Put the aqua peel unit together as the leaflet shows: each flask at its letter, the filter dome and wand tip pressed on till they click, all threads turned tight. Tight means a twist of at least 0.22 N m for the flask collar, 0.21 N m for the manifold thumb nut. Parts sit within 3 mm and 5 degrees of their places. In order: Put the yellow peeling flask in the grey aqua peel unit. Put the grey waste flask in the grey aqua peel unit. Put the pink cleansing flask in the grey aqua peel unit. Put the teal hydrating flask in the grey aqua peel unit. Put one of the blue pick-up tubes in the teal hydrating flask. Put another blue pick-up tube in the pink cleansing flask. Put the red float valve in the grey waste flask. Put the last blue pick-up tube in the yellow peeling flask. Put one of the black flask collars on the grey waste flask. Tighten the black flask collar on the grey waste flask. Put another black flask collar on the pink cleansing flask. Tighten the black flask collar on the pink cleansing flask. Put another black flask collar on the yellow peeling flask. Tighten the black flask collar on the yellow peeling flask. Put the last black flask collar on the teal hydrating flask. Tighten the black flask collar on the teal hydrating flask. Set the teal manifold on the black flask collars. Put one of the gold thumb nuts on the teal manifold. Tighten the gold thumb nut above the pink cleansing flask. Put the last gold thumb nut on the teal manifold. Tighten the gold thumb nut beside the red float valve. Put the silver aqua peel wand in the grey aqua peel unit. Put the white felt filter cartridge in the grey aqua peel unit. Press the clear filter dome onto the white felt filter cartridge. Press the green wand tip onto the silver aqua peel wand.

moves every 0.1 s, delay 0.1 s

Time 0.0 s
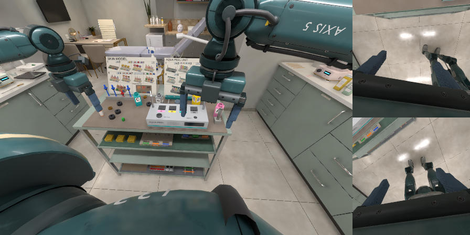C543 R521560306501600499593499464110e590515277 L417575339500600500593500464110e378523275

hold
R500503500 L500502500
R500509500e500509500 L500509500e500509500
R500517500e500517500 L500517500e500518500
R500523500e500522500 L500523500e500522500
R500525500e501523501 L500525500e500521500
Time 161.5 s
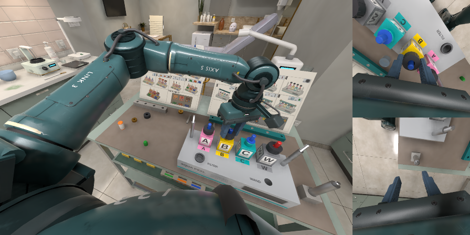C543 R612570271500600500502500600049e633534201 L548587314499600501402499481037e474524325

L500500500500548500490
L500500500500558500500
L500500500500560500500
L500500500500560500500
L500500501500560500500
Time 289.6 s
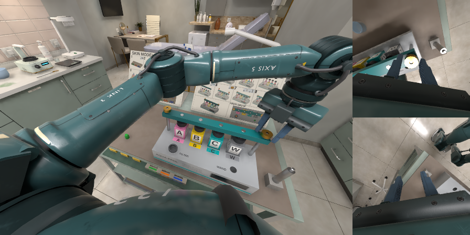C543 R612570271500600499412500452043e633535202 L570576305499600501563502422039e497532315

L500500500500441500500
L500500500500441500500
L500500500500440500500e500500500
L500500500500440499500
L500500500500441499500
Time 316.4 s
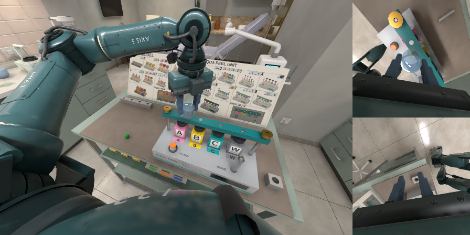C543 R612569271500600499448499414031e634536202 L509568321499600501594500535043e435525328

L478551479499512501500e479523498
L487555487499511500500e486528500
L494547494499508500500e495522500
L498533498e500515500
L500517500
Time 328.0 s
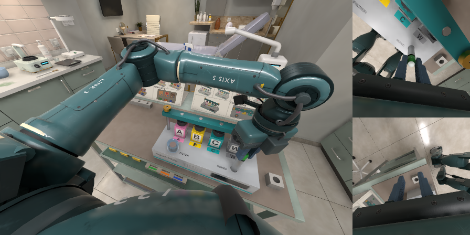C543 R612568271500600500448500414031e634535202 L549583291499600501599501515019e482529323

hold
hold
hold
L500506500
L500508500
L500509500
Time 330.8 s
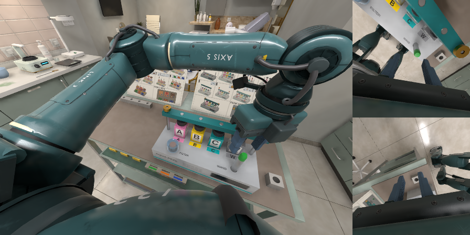C543 R612568271500600499448500414031e633535202 L543569290499600501599501515056e478524323

L456484493e466489506
L462490493
L472494495
L484497497
L494498499
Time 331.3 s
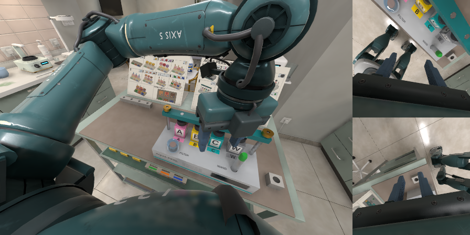C543 R612568271500600499448500414031e634535202 L524562287499600501599501515066e462519326

hold
L500500500
hold
hold
hold
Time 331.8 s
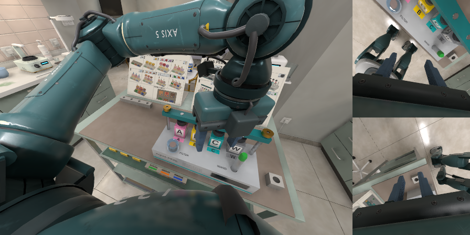C543 R612568271500600499448500414031e634535202 L523562287499600501599501515066e461519327

hold
hold
hold
hold
hold
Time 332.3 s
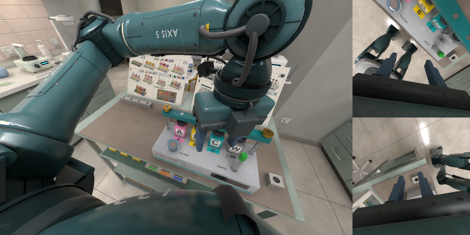C543 R612568271500600499448500414031e634535202 L523562287499600501599501515066e461519327

done
